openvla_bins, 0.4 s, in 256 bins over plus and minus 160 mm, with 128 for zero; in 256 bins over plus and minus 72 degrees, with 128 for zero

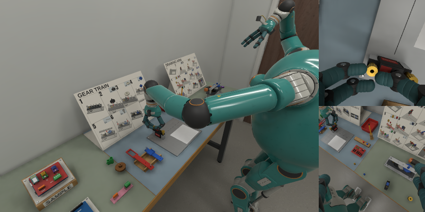R 527 -358 946, -61 70 37, 6 -43 90, 126, tips 0 -75 146, 12 74 147, -12 74 147. L -30 119 858, 3 86 51, 89 21 -41, 4, tips 0 13 129, 12 -15 131, -12 -3 128. Base. Camera 589, -2 -86 -51

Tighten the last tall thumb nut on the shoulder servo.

128 128 128 128 128 128 255 128 128 128 128 128 128 128 128 128 132 128 128 126 51 83 38 128 133 128 128 126 128 128 119 130 128 128 128
